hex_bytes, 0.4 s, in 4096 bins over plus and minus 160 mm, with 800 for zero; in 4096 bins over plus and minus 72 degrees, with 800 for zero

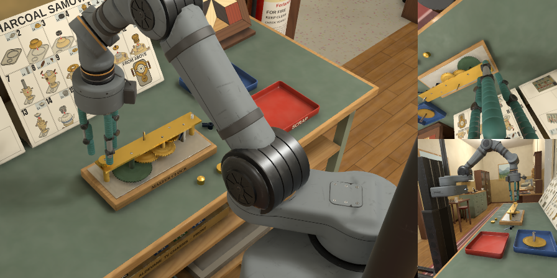R -174 891 926, 0 100 0, -54 0 -84, 42. Base. Camera 1017, 4 67 74, 100 -5 0

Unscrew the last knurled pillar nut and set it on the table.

7F47FD9267FF803802D47800800800
